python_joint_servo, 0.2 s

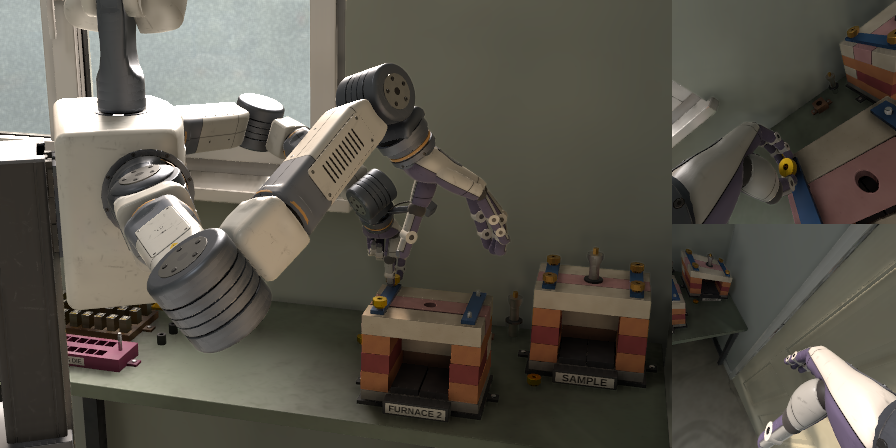R joints 109 89 -74 125 -92 88 -145, 420 -381 491, 0 0 -100, 100 0 0, 96, tips 15 -12 123, 21 106 124, 4 106 125, -13 107 122, -28 104 102. L joints 85 41 -103 103 51 -95 127, 567 249 210, 3 -2 -100, -50 -86 0, 20, tips 15 -29 124, 24 -63 125, 6 -64 125, -10 -43 56, -22 -42 51. Torso joints 819. Base. Camera -41 -1502 896, 26 92 -30, 96 -27 0
right.servo_j([1.896, 1.556, -1.297, 2.174, -1.601, 1.536, -2.523])
right.gripper.move(0.096)
right.move_thumb(0.015, -0.012, 0.123)
right.move_index(0.021, 0.106, 0.124)
right.move_middle(0.004, 0.106, 0.125)
right.move_ring(-0.013, 0.107, 0.122)
right.move_little(-0.028, 0.104, 0.102)
left.servo_j([1.481, 0.722, -1.801, 1.796, 0.882, -1.652, 2.208])
left.gripper.move(0.020)
left.move_thumb(0.015, -0.029, 0.124)
left.move_index(0.024, -0.063, 0.125)
left.move_middle(0.006, -0.064, 0.125)
left.move_ring(-0.010, -0.043, 0.056)
left.move_little(-0.022, -0.042, 0.051)
torso.move(0.819)
base.move(0.000, 0.000, 0.000)

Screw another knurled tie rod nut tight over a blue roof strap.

right.servo_j([1.897, 1.557, -1.296, 2.176, -1.600, 1.537, -2.521])
left.servo_j([1.493, 0.739, -1.816, 1.812, 0.864, -1.605, 2.087])
left.gripper.move(0.005)
left.move_thumb(0.017, -0.046, 0.119)
left.move_index(0.022, -0.053, 0.122)
left.move_middle(0.005, -0.055, 0.121)
left.move_ring(-0.010, -0.044, 0.056)
left.move_little(-0.021, -0.041, 0.051)
